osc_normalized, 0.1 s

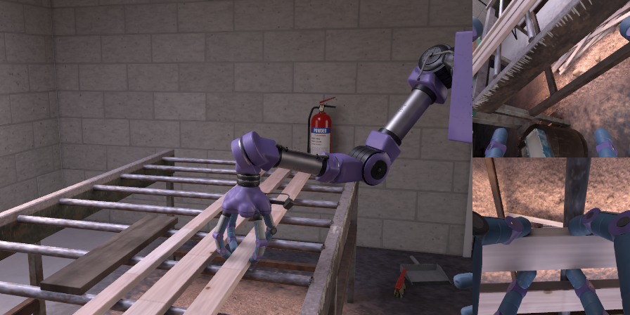R 693 -322 844, 6 -1 -100, 100 -4 6, 72, tips 0 -46 178, 44 -3 177, -4 46 178, -46 4 178. L 649 332 901, 70 -59 -40, -65 -76 -2, 195, tips 0 110 179, 110 0 179, 0 -110 179, -110 0 179. Camera 1336 736 1323, -50 -85 -18, -86 51 -1

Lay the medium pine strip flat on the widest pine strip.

[0.002, -0.002, 0.080, 0.000, 0.000, 0.000, 0.41, 0.000, 0.000, 0.000, 0.000, 0.006, 0.001, 0.007, 0.000, 0.002, 0.000, -0.013, 0.000, 0.000, 0.000, 0.000, 0.000, 0.000, 0.000, -1.00, 0.000, 0.000, 0.000, 0.000, 0.000, 0.000, 0.000, 0.000, 0.000, 0.000, 0.000, 0.000]
